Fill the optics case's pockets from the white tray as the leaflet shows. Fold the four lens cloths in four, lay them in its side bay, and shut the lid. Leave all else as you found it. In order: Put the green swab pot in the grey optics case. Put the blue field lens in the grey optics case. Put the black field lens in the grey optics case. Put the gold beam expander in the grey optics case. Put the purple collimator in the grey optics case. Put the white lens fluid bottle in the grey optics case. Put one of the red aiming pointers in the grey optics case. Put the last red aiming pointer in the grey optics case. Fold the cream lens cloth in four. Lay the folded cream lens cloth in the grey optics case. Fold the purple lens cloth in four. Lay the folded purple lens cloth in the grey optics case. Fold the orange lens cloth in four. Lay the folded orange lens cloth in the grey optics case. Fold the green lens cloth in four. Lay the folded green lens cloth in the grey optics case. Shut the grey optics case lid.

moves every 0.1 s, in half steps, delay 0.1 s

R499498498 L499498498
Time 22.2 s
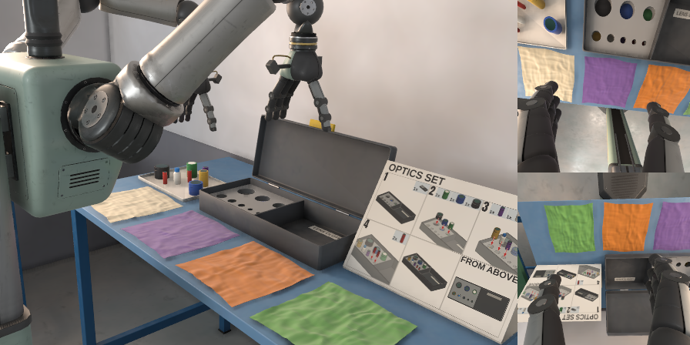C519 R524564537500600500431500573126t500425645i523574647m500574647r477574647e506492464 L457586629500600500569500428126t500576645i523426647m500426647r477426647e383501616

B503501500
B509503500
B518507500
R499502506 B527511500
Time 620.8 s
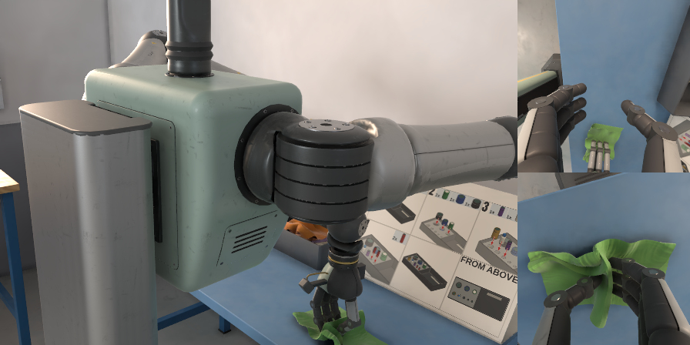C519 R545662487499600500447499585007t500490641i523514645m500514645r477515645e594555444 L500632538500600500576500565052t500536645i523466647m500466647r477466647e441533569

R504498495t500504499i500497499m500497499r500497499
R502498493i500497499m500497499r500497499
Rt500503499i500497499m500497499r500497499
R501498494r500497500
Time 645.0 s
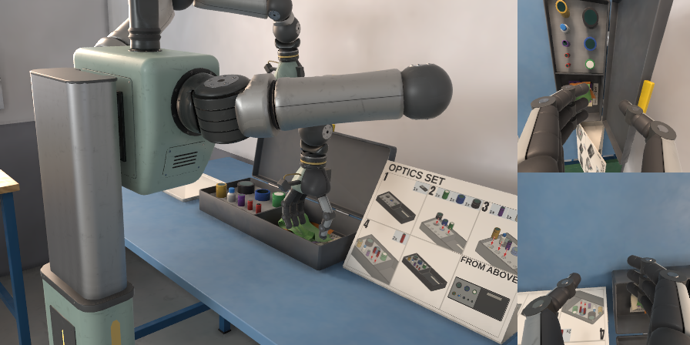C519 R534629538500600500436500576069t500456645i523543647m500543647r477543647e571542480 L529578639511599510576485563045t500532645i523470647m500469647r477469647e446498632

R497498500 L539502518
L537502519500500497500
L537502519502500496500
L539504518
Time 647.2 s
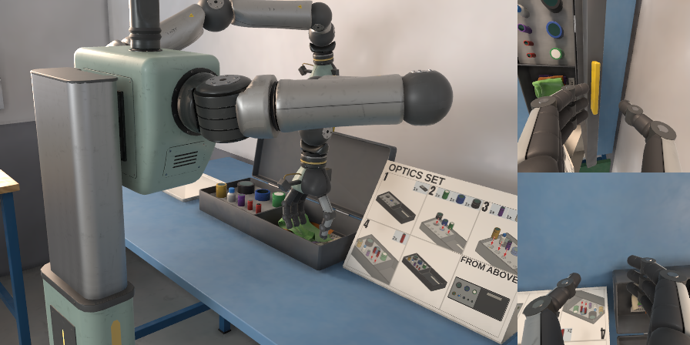C519 R534628539500600500436500576069t500456645i523543647m500543647r477543647e572542481 L553580650514598512575481563045t500532645i523470647m500469647r477469647e470511617

L493504498t500498500i500502500m500502500r500502500
L493508498
L492510499t500493499i500504499m500503499r500504499
L492512496t500498500i500503500m500503500r500503500
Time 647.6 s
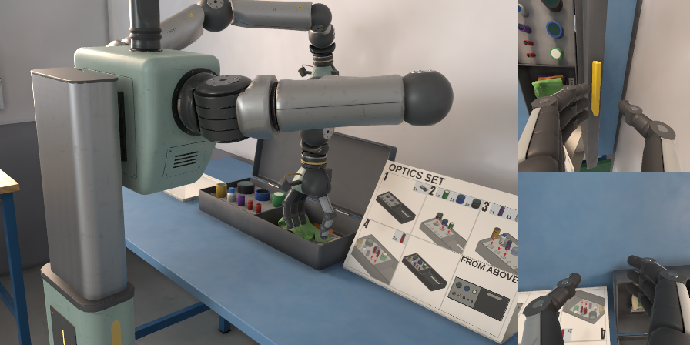C519 R534628539500600500436500576069t500456645i523543647m500543647r477543647e572542481 L553581649514598513575481563042t500531645i523471647m500471647r477471647e469511617

L492514496t500495500i500505500m500505500r500505500
L492514496t500496500i500505500r500504500
L492514496t500496500i500505500m500505500r500505500
L492514496t500496500i500505500m500505500r500505500
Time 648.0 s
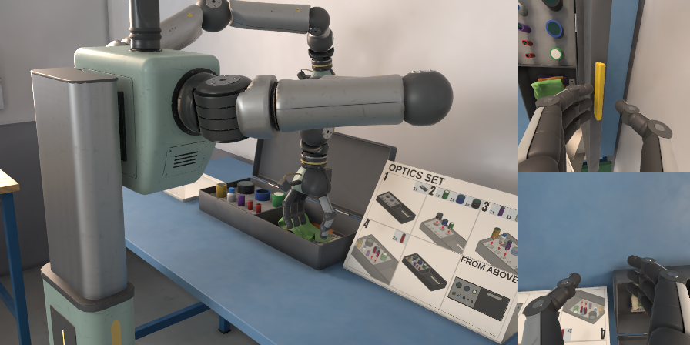C519 R534628539500600500436500576069t500456645i523543647m500543647r477543647e572542481 L552585649514598513575481563031t500525645i523477647m500476646r477476647e468511620

L493514498t500496500i500505500m500505500r500505500
L493514498t500496500i500505500m500505500r500505500
L493510498t500496500i500505500m500505500r500505500
L493508498t500496500i500504500m500505500r500505500
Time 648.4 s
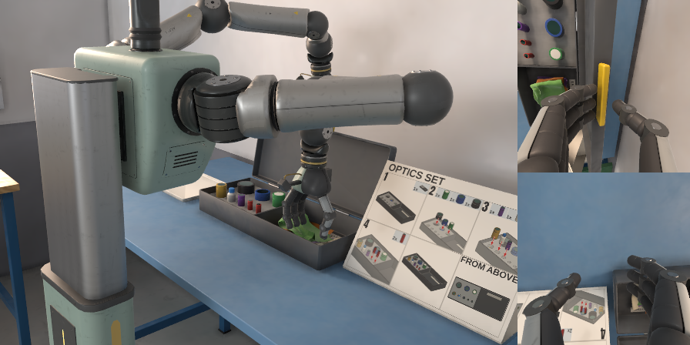C519 R534628539500600500436500576069t500456645i523543647m500543647r477543647e572542481 L552588648514598512576481563023t500521645i523482647m500481646r477481647e467512622

L493506498t500496500
L493504498t500499500i500501500m500501500r500501500
Lt500496499i500503499m500502499r500502499
Lt500492498i500504499m500504499r500504499
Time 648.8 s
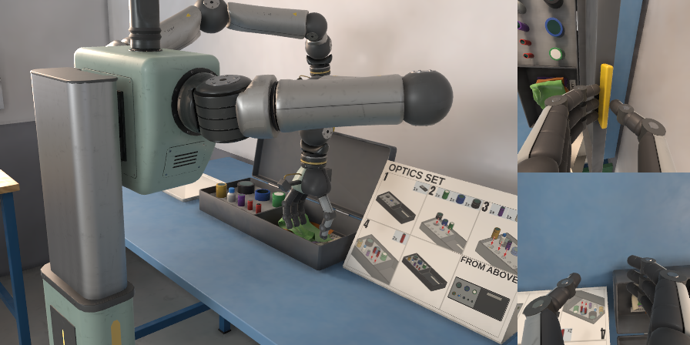C519 R534628539500600500436500576069t500456645i523543647m500543647r477543647e572542481 L551589648514598513575481563014t500518644i523486646m500486646r477486646e467512623

L496502501t500489496i500506498m500505498r500505498
Lm500504499r500504499
Lt500494498i500504499
L491498495500500497500t500496499i500503500m500502500r500502500
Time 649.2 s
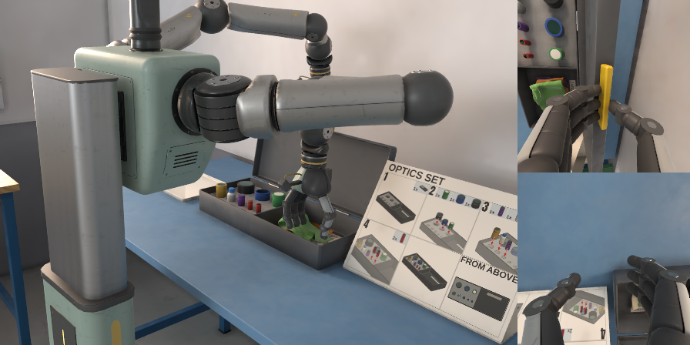C519 R534629539500600500436500576069t500456645i523543647m500543647r477543647e572542481 L552589648514598512575481563009t500514643i523488646m500488645r477488645e467512623

L485496491502500496500t500497499m500501500
L480496487502500496500t500497499i500501500r500501500
L479496486502500496500t500498499m500499500r500500501
L477496483504500495500t500499500i500499500r500499501
